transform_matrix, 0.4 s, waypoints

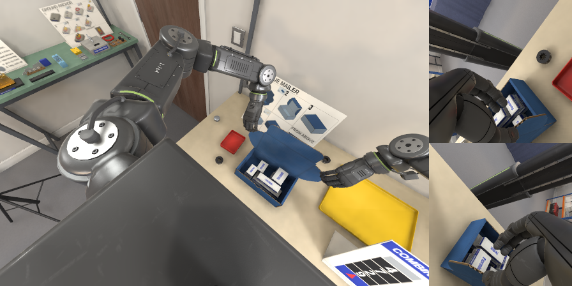R 494 -164 1098, 21 29 -94, -97 15 -17, 30, tips 12 18 105, 18 60 105, 3 61 105, -10 61 102, -23 63 92. L 499 176 1098, 21 -30 -93, 98 7 20, 30, tips 13 -18 104, 17 -61 106, 3 -60 105, -11 -61 102, -23 -63 92. Base. Head 42 60. Camera 105 45 1601, 37 33 -87, 67 -75 0
right matrix: -0.090 -0.974 0.208 0.494 -0.947 0.148 0.286 -0.164 -0.310 -0.171 -0.935 1.098; gripper: 0.030; thumb: 0.012 0.018 0.105; index: 0.018 0.060 0.105; middle: 0.003 0.061 0.105; ring: -0.010 0.061 0.102; little: -0.023 0.063 0.092
left matrix: -0.002 0.978 0.211 0.499 0.950 0.068 -0.303 0.176 -0.311 0.199 -0.929 1.098; gripper: 0.030; thumb: 0.013 -0.018 0.104; index: 0.017 -0.061 0.106; middle: 0.003 -0.060 0.105; ring: -0.011 -0.061 0.102; little: -0.023 -0.063 0.092
base: 0.000 0.000 0.000
head: 0.730 1.047

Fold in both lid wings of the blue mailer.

right matrix: 0.009 -0.979 0.202 0.508 -0.951 0.054 0.305 -0.152 -0.309 -0.194 -0.931 1.049; middle: 0.003 0.060 0.105
left matrix: -0.002 0.978 0.210 0.508 0.950 0.068 -0.303 0.162 -0.311 0.199 -0.929 1.051; index: 0.017 -0.061 0.105
head: 0.728 1.047
